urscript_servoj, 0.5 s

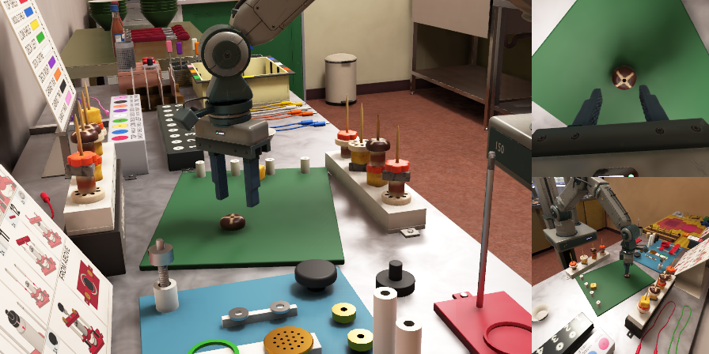R joints -10 50 -4 78 5 53 -43, 667 80 62, -2 0 -100, 73 -68 -2, 52. Torso joints 489. Base. Camera 690 975 422, -7 -93 -35, -99 10 -5
servoj([-0.1728, 0.8791, -0.0727, 1.3595, 0.0792, 0.9207, -0.7449])
rq_move(135)
set_torso([0.489])
set_base([0.000, 0.000, 0.0000])

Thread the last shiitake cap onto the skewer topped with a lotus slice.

servoj([-0.1736, 0.9048, -0.0732, 1.3171, 0.0757, 0.9246, -0.7424])
set_base([0.000, 0.000, -0.0001])
